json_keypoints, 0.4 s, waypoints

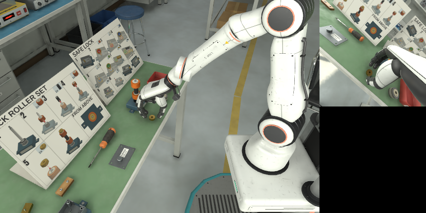R 495 -256 856, 0 0 -100, 98 -21 0, 43, tips 21 34 177, 34 99 178, 9 99 178, -14 57 94, -30 55 85. Camera 463 539 1654, 0 -73 -69, -100 0 0
{"arm": {"points": [495.2, -255.9, 975.7, 464.0, -249.4, 855.8, 525.7, -262.7, 855.6], "thumb": [21.1, 34.4, 176.5], "index": [33.8, 98.6, 178.2], "middle": [9.2, 99.0, 177.7], "ring": [-14.2, 56.9, 93.9], "little": [-30.4, 55.3, 84.8]}}

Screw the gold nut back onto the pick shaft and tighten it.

{"arm": {"points": [494.7, -255.4, 961.6, 481.9, -252.9, 841.6, 507.1, -258.4, 841.6], "thumb": [21.2, 52.4, 176.6], "index": [33.9, 84.1, 178.4], "middle": [9.3, 80.2, 177.9], "ring": [-14.2, 57.2, 94.3], "little": [-29.3, 55.4, 84.5]}}
